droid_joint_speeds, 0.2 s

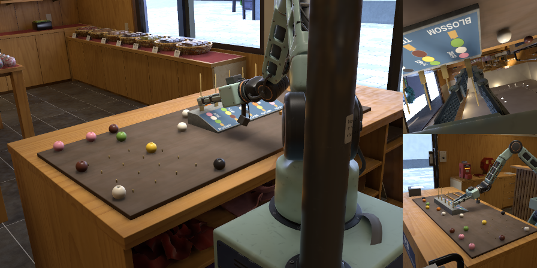R joints 47 44 10 108 126 48 19, 659 -288 91, 95 3 -32, -4 100 0, 14. Torso joints 300. Base. Camera -352 532 468, 74 -58 -35, -63 -77 -5

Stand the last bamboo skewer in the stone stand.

[-0.01, 0.06, -0.01, -0.01, 0.03, 0.03, -0.05, 0.93, 0.000, 0.000, 0.000, 0.00]
